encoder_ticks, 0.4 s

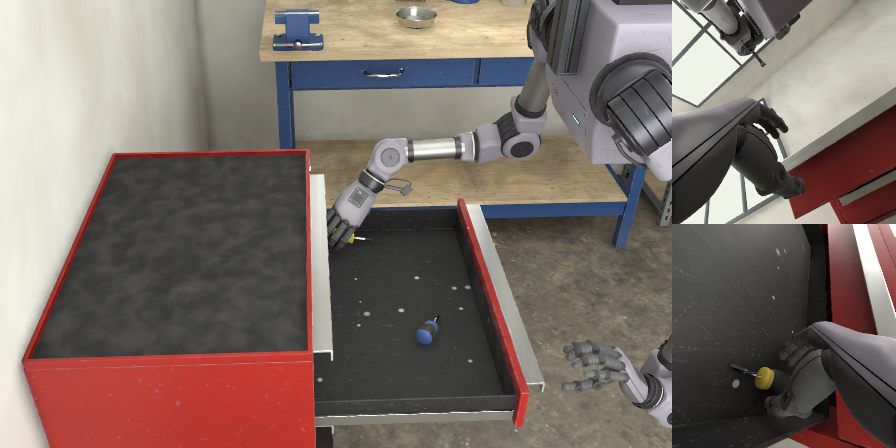R joints -3 20 90 -138 52 98, 471 -252 27, 38 -29 -88, 45 89 -10, 58, tips 15 11 124, 24 83 126, 5 83 125, -14 84 122, -36 84 109. L joints -41 -3 53 -3 109 -2, 76 241 57, 99 0 -11, -11 0 -99, 70, tips 15 -4 124, 24 -90 126, 5 -90 125, -15 -89 122, -37 -89 109. Torso joints 499. Base. Camera 542 1179 1039, -3 -82 -57, -100 4 0
2015,2273,3068,479,2639,3162,58,15,11,124,24,83,126,5,83,125,-14,84,122,-36,84,109,1580,2015,2650,2012,3289,2026,70,15,-4,124,24,-90,126,5,-90,125,-15,-89,122,-37,-89,109,499,0,0,2048

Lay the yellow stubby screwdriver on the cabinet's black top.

2019,2270,3054,483,2632,3151,45,15,17,125,24,77,126,5,75,125,-14,76,122,-34,77,109,1580,2015,2650,2012,3289,2026,71,15,-4,125,24,-90,126,5,-90,125,-14,-89,122,-37,-89,108,499,0,0,2048
